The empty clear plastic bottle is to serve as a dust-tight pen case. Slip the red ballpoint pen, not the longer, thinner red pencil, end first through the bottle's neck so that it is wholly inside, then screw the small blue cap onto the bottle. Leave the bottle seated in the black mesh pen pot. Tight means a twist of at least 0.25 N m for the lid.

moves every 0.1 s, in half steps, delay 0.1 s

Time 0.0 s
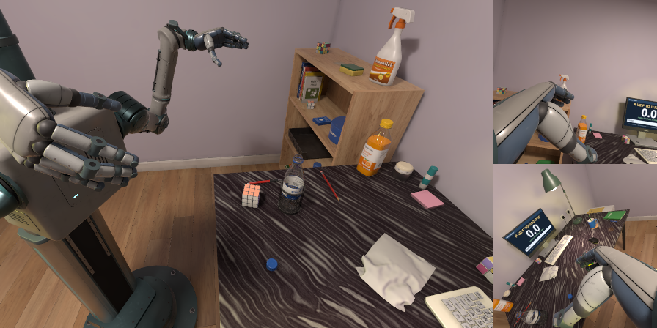C537 R460539316567551554546528416093t515490622i521603619m504605623r487605619l472601598e372548248 L490544457568545442427548451093t515510622i521397619m504395623r487394619l472398598e407617473

hold
Lm500501500
Li498500500m500515501r500508502l500502501
Li496500500m500539494r500536501l501519507
Li495500500m501557477r501558485l504543503
Lm502550466r503560464l508560482
Lm502528471r504537462l509547467
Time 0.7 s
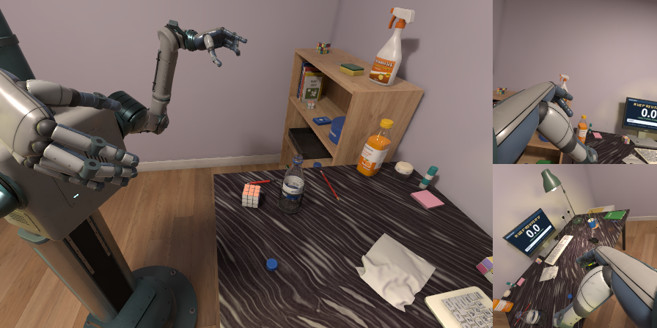C537 R460539316567551554546528416093t515490622i521603619m504605623r487605619l472601598e372548248 L490544457568545442427548451070t515510622i516397619m505453603r489454606l476443602e407617473

Lr503515473
Lm501503494l503506488
Lt500499500i500501500r500501495l502502494
R504504502 L502506498502502500500t500488500i499511503m500501499r500500497
R509510507 L505514495504506501500t500488500i499510503
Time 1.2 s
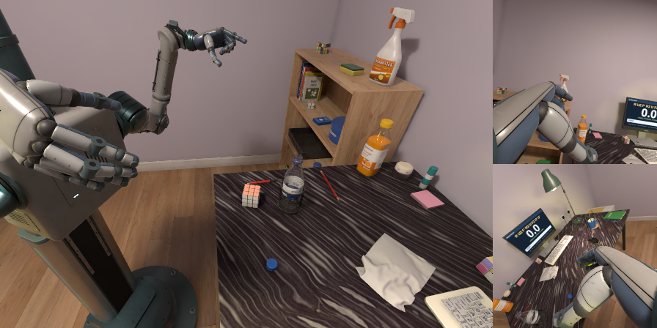C537 R460539316567551554546528416093t515490622i521603619m504605623r487605619l472601598e372547248 L490545457568545442427548452060t515507622i516400620m507464587r491468579l481468571e407617473

R522524519 L511530489510512499500t500489500
R535536529 L518548484518520500500t500491495i500507499
R546546536 L525562479522526501500t500489487i500511489
R553554541 L527568475522530501500t500491487i501513484e492516487
R551552541 L525568475524530501500t501491489i501510486e489510493
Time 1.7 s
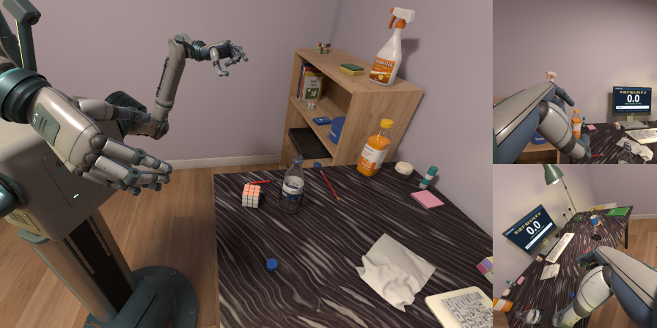C537 R468548323567551554546528416093t515490622i521603619m504605623r487605619l472601598e378544249 L494556452558553438420553472034t515489614i515416616m506464587r491468578l482468570e407621470

R546548538 L525570475526528501500t502489493i502510493e491504495
R535536529 L526568473524528501500t502488496i502510498e488496500
R522524519 L526568473524530501500t500495498i501504498m500500499r500501499e496494503
R511514509 L526570473524530501500t501489496i502511495m500501496r500501496l501500497e505496505
L526568473524530501500t500498499i500502500m499500500r500501500l501500500e500486512
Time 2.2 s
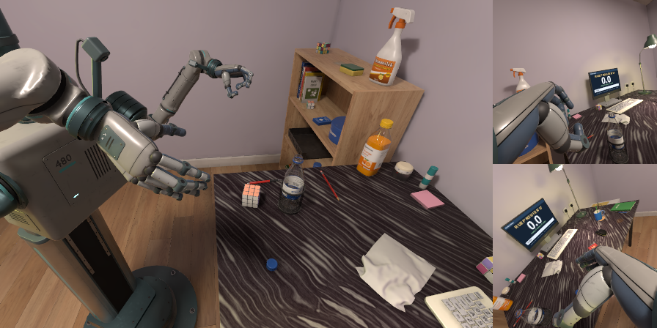C537 R478558331567551554546528416093t515490622i521603619m504605623r487605619l472601598e390539254 L501578445538569439417555511012t517474604i518431604m506464586r492469577l482468570e405622469

R502500500 L526570471526530501500i500502500m500500501l500500501e504482515
L526568473524528501500t500494498i501508498m500501499r500501498l501500499
L526568473524528501500t500501501i499499501m500499501r500499500l500500501
L526570473524528501500t500502501m500499501
L526570471526530499500i499494502
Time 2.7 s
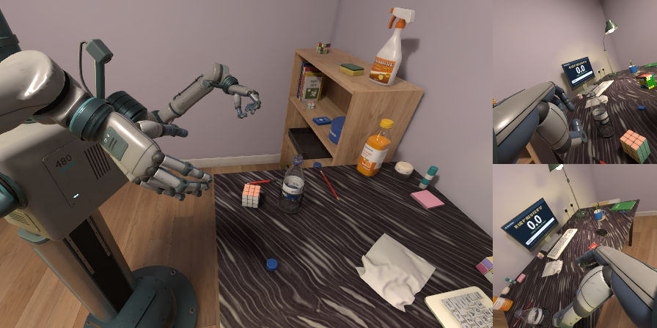C537 R478558331567551554546528416093t515490622i521603619m504605623r487605619l472601598e391539254 L507597437522583448425548545008t517471604i518434605m506464586r492469578l482468570e409618473

L526568471526530499500e535486509
L526568471524528501500e537486509
L526570471524528501500e537482509
L524570471524528501500e539478509
L524570469524530499500e541468511
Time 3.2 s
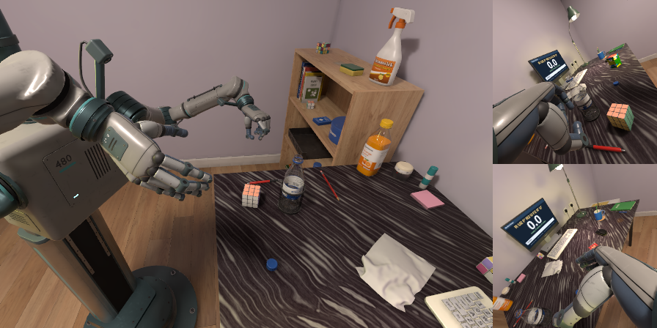C537 R478558331568551554546528416093t515490622i521603619m504605623r487605619l472601598e391539254 L514617430509593464441534574011t517473604i518431605m506463587r492468578l482468570e419613475

L526570469524530499500e542452517
L526570469524528499500e546440518
L522572471524528501500e550428516
L520572472524528501500e559420510
L515570476524528499500e562412502
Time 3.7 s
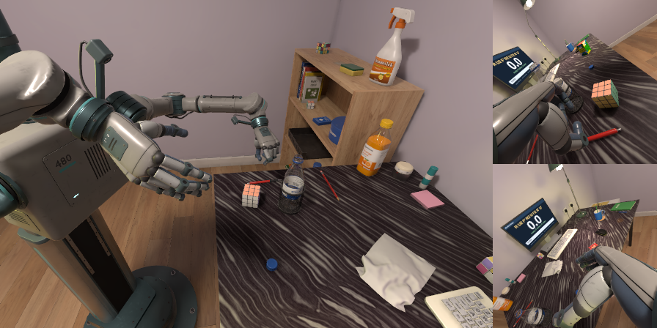C537 R478558331567551554546528416093t515490622i521603619m504605623r487605619l472601598e391539254 L520637423501599485465514593011t517473604i518431605m506463587r492468578l482468570e433595479

L510570483522526499500e561406494
L505560491518522500500e552416486
L502540496512514500500e536444486
L500520498506506499500e517474490
Le507490495
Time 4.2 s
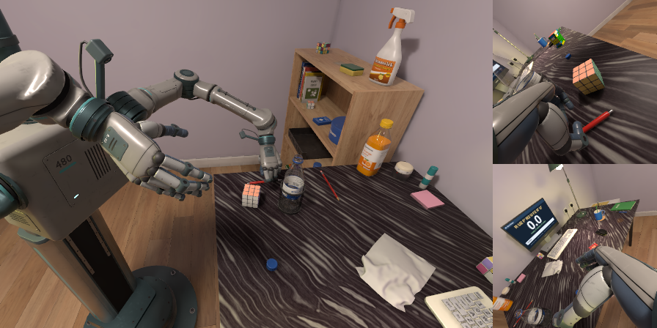C537 R478558331567551554546528416093t515490622i521603619m504605623r487605619l472601598e391539254 L521650421500600500481500598011t517473604i518431605m506463587r492468578l482468570e445577477

L500500500
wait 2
L500500500
L500502502
L501506506
L501508508
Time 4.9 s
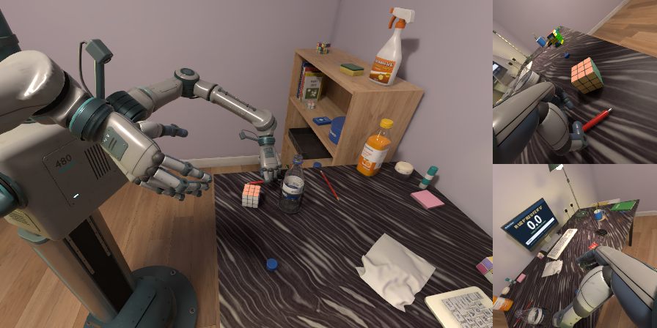C537 R478558331567551554546528416093t515490622i521603619m504605623r487605619l472601598e391539254 L521650421500600500481500598011t517473604i518431605m506463587r492468578l482468570e445577477

L501508506500502500500
L499508506
L501508508
L501508508
L501508508
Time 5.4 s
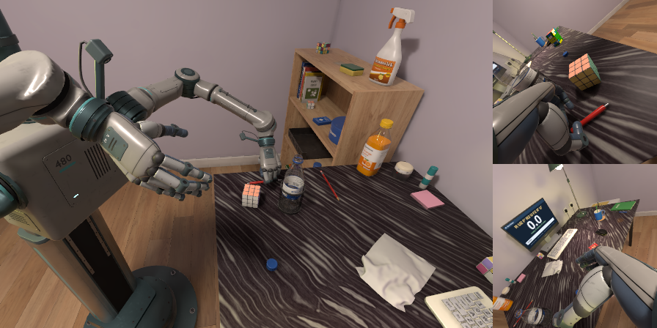C537 R478558331567551554546528416093t515490622i521603619m504605623r487605619l472601598e391539254 L521652423500600500482500598011t517473604i518431605m506463587r492468578l482468570e445576476

L499508506
L499508506
L501510506
L502510502
L500508500
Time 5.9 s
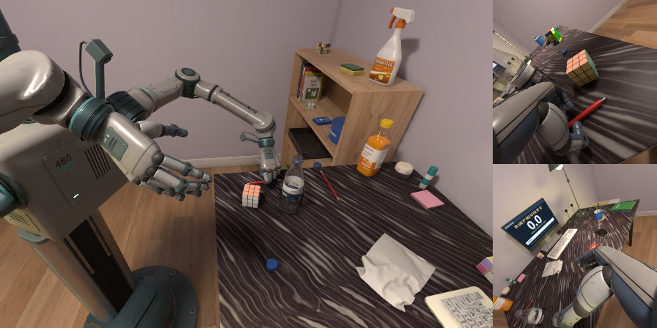C537 R478558331567551554546528416093t515490622i521603619m504605623r487605619l472601598e391539254 L521654425500600500482500598011t517473604i518431605m506463587r492468578l482468570e445576476

L500508500
L500510500
L500510500
L500510500
L500510500
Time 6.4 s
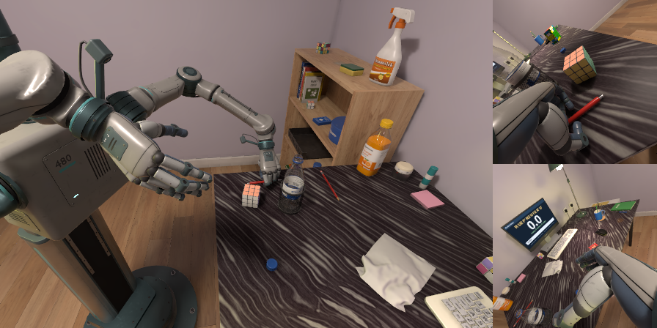C537 R478558331567551554546528416093t515490622i521603619m504605623r487605619l472601598e391539254 L521657425500600500482500598011t517473604i518431605m506463587r492468578l482468570e447575475

L500508500
L500500500
hold
hold
hold
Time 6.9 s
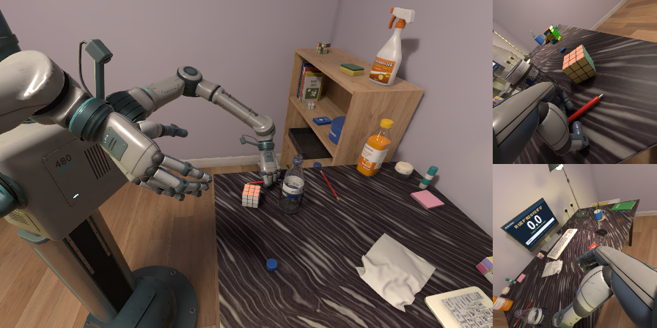C537 R478558331567551554546528416093t515490622i521603619m504605623r487605619l472601598e391539254 L522657425500600500482500598011t517473604i518432605m506463587r492468578l482468570e447575475

Li499499501
hold
L500502502
L500508502
L500512500t500495500i500504500
hold
Li500504501
hold
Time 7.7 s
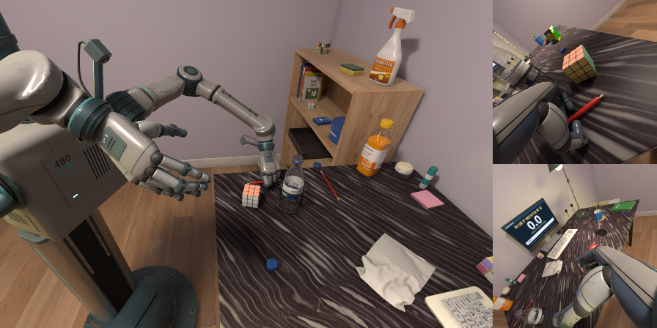C537 R478558331568551554546528416093t515490622i521603619m504605623r487605619l472601598e391539254 L522658424501600500482500598006t517470604i518434604m506464587r492468578l482468570e448574475

Lt500499500i500504500
Lt500498500i500504500
Lt500497500
Lt500497500i500504500
Lt500497500i500504500
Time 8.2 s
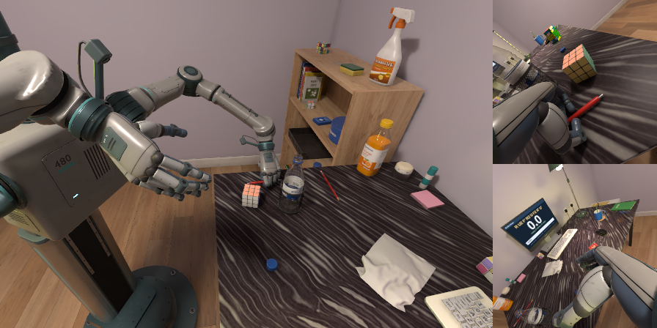C537 R478558331567551554546528416093t515490622i521603619m504605623r487605619l472601598e391539254 L522658424500600500482500598000t517466604i519439603m506464587r492468578l482468570e448574475

Lt500497500
Li500504500
Lt500501500i500500501
Lt501499499i501502499m500501498r500501498l501500499
Lt501496498i501504498m500502496r500501496l502501496
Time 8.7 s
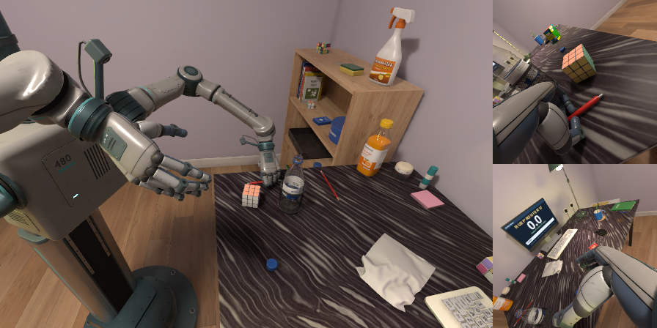C537 R478558331567551554546528416093t515490622i521603619m504605623r487605619l472601598e391539254 L522658425500600500482500598000t517464603i519443603m506464587r492468578l482468570e448574475

Lm500502496
Lt500495498i500505498m500502496r500501496l502501496
Lm500502496r500501496l502500496
Li501506498m500501496r500501496l501500496
Lm500501496r500501496l501501496
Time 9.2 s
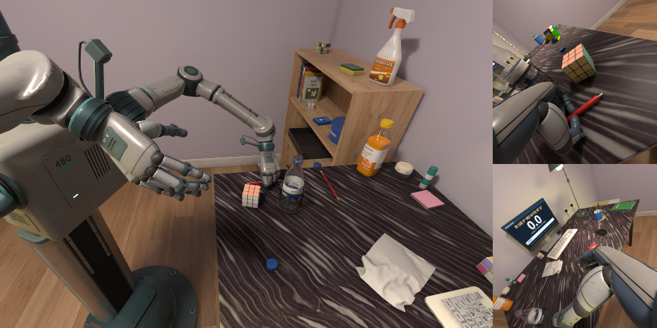C537 R478558331567551554546528416093t515490622i521603619m504605623r487605619l472601598e391539254 L522658425500600500482500598000t518462603i519443602m506467580r492470573l484469564e448574475

Li501505498m500501496r500501496l501501496
L498502502t501497499m500501496r500501496
L498496502i501504499m500501496r500501496
L500486502498498502500t500498499m500501496r500501496l500499499
L500472502496498503500m500500497r500500496
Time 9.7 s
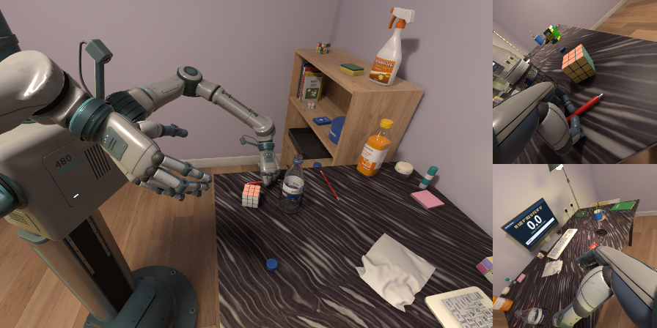C537 R478558331567551554546528416093t515490622i521603619m504605623r487605619l472601598e391539254 L521658425500600500482500598000t518462603i519443603m507468575r492471568l484471559e447575475

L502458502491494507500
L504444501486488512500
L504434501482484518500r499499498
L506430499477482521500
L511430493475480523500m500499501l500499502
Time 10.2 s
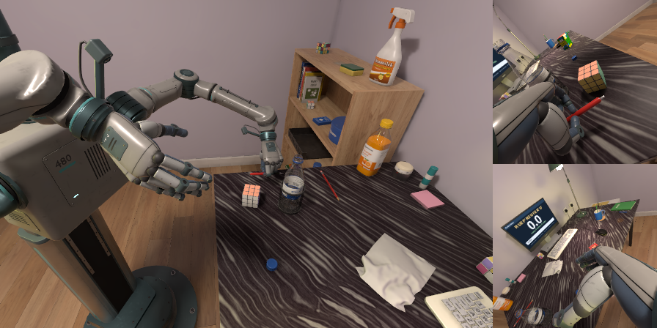C537 R478558331567551554546528416093t515490622i521603619m504605623r487605619l472601598e391539254 L522643425490599487472510595000t517462604i520443604m507468572r492471565l483470558e443578477

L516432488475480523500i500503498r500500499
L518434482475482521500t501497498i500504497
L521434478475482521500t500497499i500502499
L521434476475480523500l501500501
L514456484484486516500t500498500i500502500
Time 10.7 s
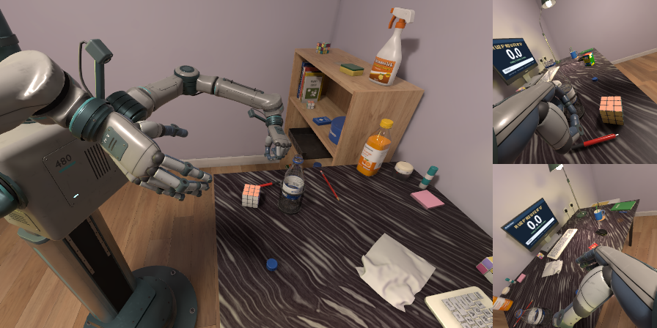C537 R478558331567551554546528416093t515490622i521603619m504605623r487605619l472601598e391539254 L526624419475589462452523584000t518459602i520447601m507467573r492471566l483469559e447572475

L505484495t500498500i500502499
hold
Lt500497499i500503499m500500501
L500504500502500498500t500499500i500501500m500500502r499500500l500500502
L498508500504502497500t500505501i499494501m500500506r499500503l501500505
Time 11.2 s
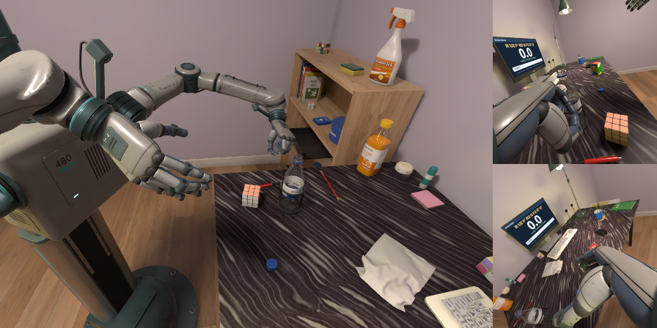C537 R478558331567551554546528416093t515490622i521603619m504605623r487605619l472601598e391539254 L527620418473586456447525581000t517459603i520447602m507467573r492471566l483469559e447571475

L496520499509506493500t500510501i498487503m500500508r499499506l500499509
L494532499516508488500t500512502i498485503m500497509l500499506
L492544499522510483500t500510502m500497507r500499503
L492548501523512481500t500506501r500499503l500499502
L492550501525514479500t500503499m499499503r500499503l500499502
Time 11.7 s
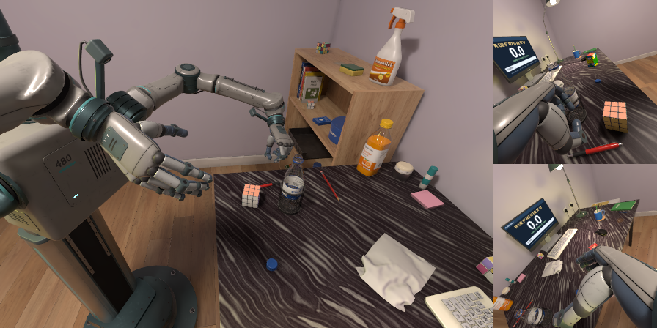C537 R478558331567551554546528416093t515490622i521603619m504605623r487605619l472601598e391539254 L526629418480593470455518587009t517472605i518432605m507465584r491469573l482468565e446573476

L490552501525512479500r500499503l500499502
L490552499525512479500l500499502
L492552499525512481500r500500502l500500504
L494550499520510484500
L494546499516508488500l500500501
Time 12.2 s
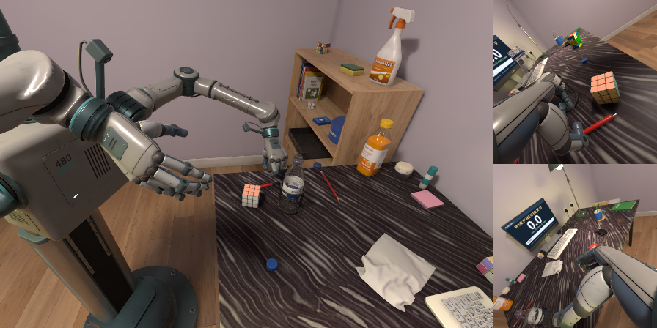C537 R478558331567551554546528416093t515490622i521603619m504605623r487605619l472601598e391539254 L524642419494599492467505594011t517473604i518431606m506464586r491468577l482467569e445576477

L496542499509506491500l501500501
L498538500
L500530500
L500520500
L500510500
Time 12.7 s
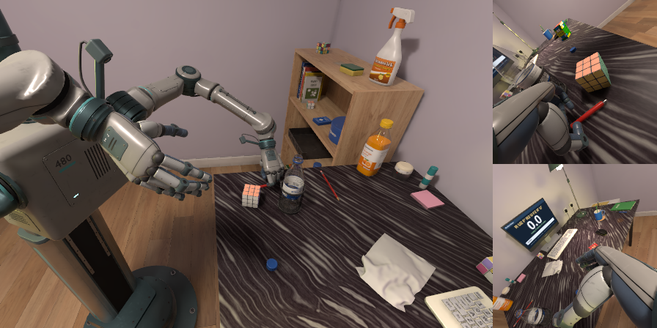C537 R478558331567551554546528416093t515490622i521603619m504605623r487605619l472601598e391539254 L524653419500600500471500596011t517474604i518431606m506464586r491469578l482468570e447574475

hold
hold
L500500500
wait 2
L500502500
L500506502502498500500
L502510502
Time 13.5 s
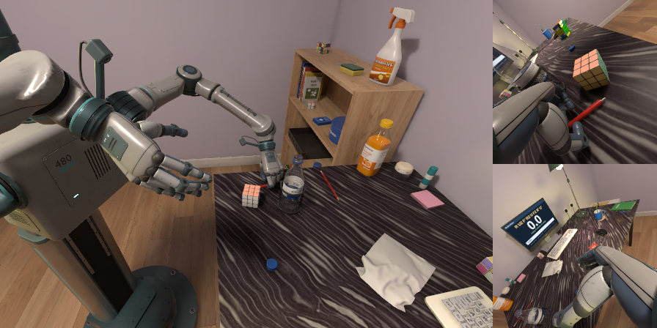C537 R478558331567551554546528416093t515490622i521603619m504605623r487605619l472601598e391539254 L524654419500600500471500596011t517474604i518431606m506464586r491469578l482468570e447574475

L502510500
L500510500
L498510500
L500510500
L500510500
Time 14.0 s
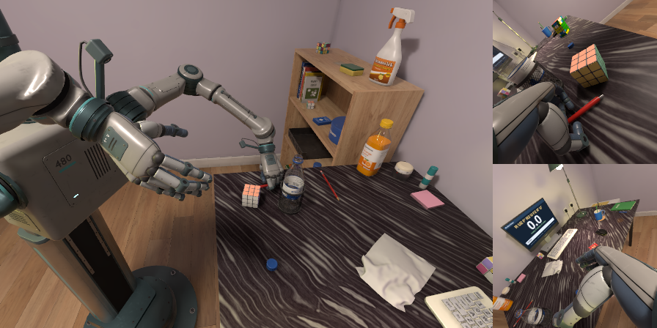C537 R478558331567551554546528416093t515490622i521603619m504605623r487605619l472601598e391539254 L524657420500600501470499595011t517474604i518431606m506464586r491469578l482468570e448573474

L500510500
L500500500
L500498502i499499501
hold
hold
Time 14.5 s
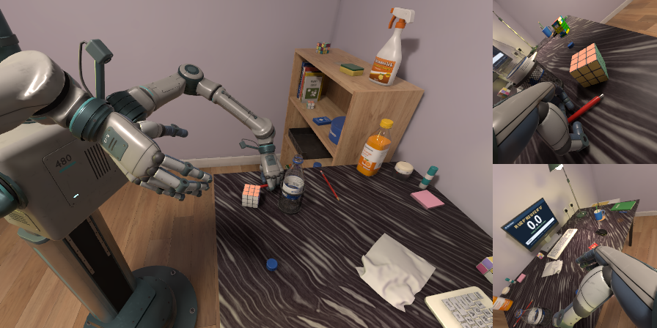C537 R478558331567551554546528416093t515490622i521603619m504605623r487605619l472601598e391539254 L524657420500600500470500595011t517474604i517431605m506464586r491469578l482468570e449573474

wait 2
L500506500
L500512500t500495500i500505500
hold
Li500504500
Lt500498500i500504500
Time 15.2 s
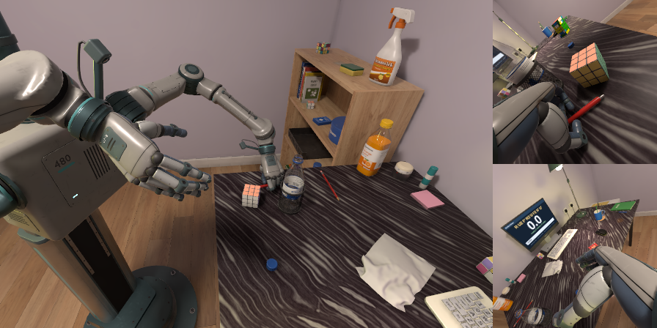C537 R478558331568551554546528416093t515490622i521603619m504605623r487605619l472601598e391539254 L524658419500600500470500595005t517469604i518435604m506464586r491469578l482468570e449572474

Li500504500
Lt500498500i500504500
Lt500497500i500504500
Lt500497500i500504500
Lt500497500i500504500
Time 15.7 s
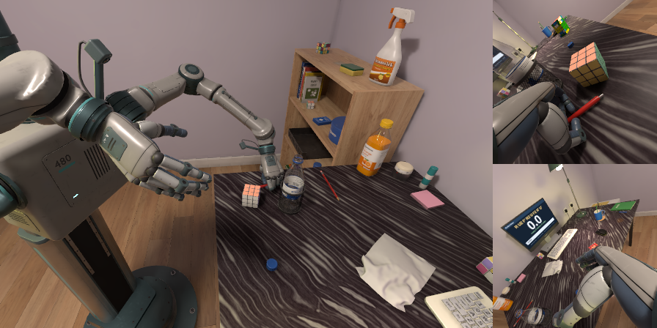C537 R478558331567551554546528416093t515490622i521603619m504605623r487605619l472601598e391539254 L524658419500600500470500595000t517466603i519441603m506464586r491469578l482468570e449572474

Lt500497500i500504500
Lt500497501i500504500
Lt501500500i500501500
Lt501498499i501502499m501501497r500501496l501500498
Lt501495497i501504497m501502496l501501496
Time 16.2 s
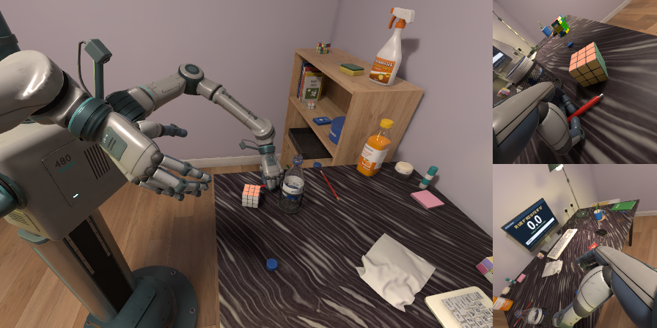C537 R478558331567551554546528416093t515490622i521603619m504605623r487605619l472601598e391539254 L524658419500600501470500595000t517464603i519443603m506464586r491469578l482468570e449572474

Lm500502496r500501496l502501496
Lt501495498i501506498m500502496r500501496l502501496
Li501506498m500502496r500501496l502501496
Lm500501496r500501496l501501496
Lt500495498m500501496r500501496l501501496
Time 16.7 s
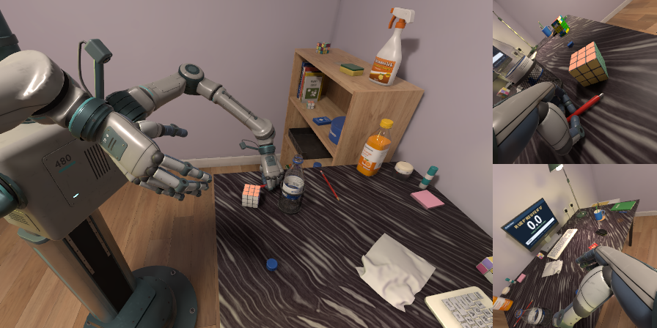C537 R478558331567551554546528416093t515490622i521603619m504605623r487605619l472601598e391539254 L524658420500600501470500595000t518462603i520444603m507467579r492470572l484470563e449572474

Lt500496498m500501496r500501496
Lt500497498i500504498m500501496r500501496l500500498
L498502500m500501496r500501496
L498498500t500498499m500500497r500501496l500499499
L500496500r500500497
